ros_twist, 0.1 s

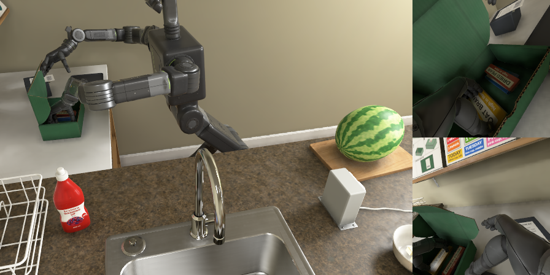R 511 -311 1012, 11 78 -61, 99 -14 0, 96, tips 15 -12 123, 21 105 124, 4 106 125, -13 107 122, -28 104 102. L 511 -66 873, 0 0 -100, -86 52 0, 70, tips 15 -4 124, 21 -89 125, 4 -89 125, -12 -90 121, -28 -92 108. Base. Camera 391 1363 1740, -30 -75 -59, -93 36 2

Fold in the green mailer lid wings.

right_twist: {linear: {x: 0.017, y: 0.126, z: -0.029}, angular: {x: 0.11, y: 0.00, z: -0.01}}
right_gripper: {position: 0.096}
right_thumb: {thumb_x: 0.000, thumb_y: 0.000, thumb_z: 0.000}
right_index: {index_x: 0.000, index_y: 0.000, index_z: 0.000}
right_middle: {middle_x: 0.000, middle_y: 0.000, middle_z: 0.000}
right_ring: {ring_x: 0.000, ring_y: 0.000, ring_z: 0.000}
right_little: {little_x: 0.000, little_y: 0.000, little_z: 0.000}
left_twist: {linear: {x: 0.000, y: 0.001, z: -0.025}, angular: {x: 0.00, y: 0.00, z: 0.00}}
left_gripper: {position: 0.070}
left_thumb: {thumb_x: 0.000, thumb_y: 0.000, thumb_z: 0.000}
left_index: {index_x: 0.000, index_y: 0.000, index_z: 0.000}
left_middle: {middle_x: 0.000, middle_y: 0.000, middle_z: 0.000}
left_ring: {ring_x: 0.000, ring_y: 0.000, ring_z: 0.000}
left_little: {little_x: 0.000, little_y: 0.000, little_z: 0.000}
cmd_vel: {linear: {x: 0.000, y: 0.000}, angular: {z: 0.00}}
